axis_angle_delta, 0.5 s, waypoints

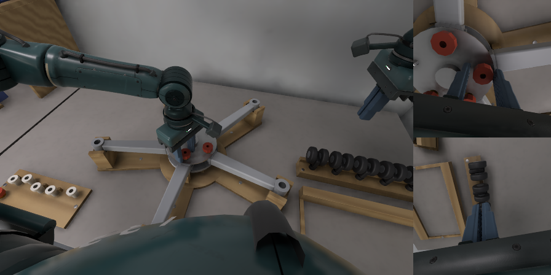R 516 -244 235, -2 1 -100, 100 9 -2, 3. L 392 157 106, 0 0 -100, -90 43 0, 36. Base. Head 15 49. Camera 104 20 530, 63 17 -76, 26 -97 0

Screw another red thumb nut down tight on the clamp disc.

right position: 0.0 0.0 0.0; gripper: 0.6
left position: 0.0 0.1 -0.1; rotation: 0.02 0.02 -1.00 7.4; gripper: 2.0
base: 0.0 0.0 0.0
